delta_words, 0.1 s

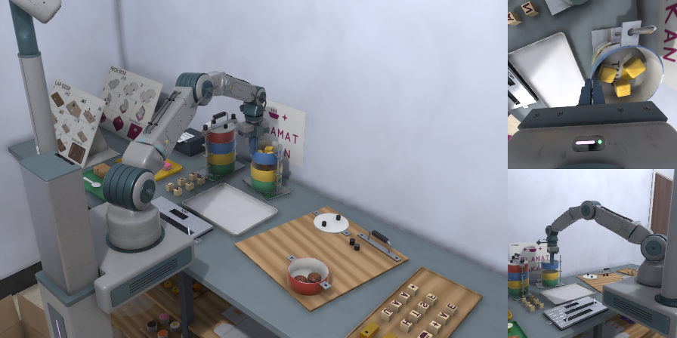R 5 913 1849, 0 100 0, 84 0 54, 2. Base. Camera 1091, 0 47 88, 100 -1 0

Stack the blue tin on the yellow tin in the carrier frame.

R right 1 down 23 tipaway 0 close 2 B500500500
